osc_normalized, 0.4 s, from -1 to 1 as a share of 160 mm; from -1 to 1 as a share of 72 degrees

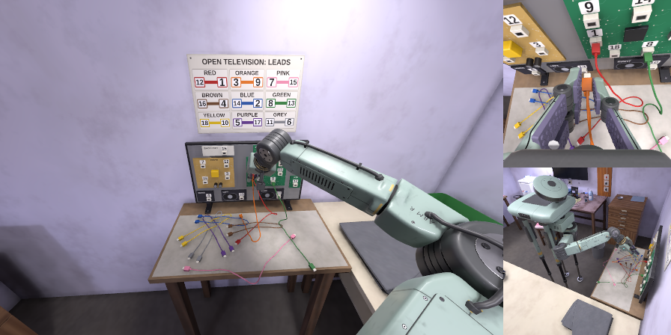R 807 -41 244, 67 17 -72, 3 -98 -21, 13. Base. Head -3 27. Camera 247 -5 566, 89 -5 -45, -5 -100 0

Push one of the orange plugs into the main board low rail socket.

[0.204, -0.037, 0.080, 0.001, -0.005, -0.028, 1.00, 0.000, 0.000, 0.000, 0.000, 0.000]
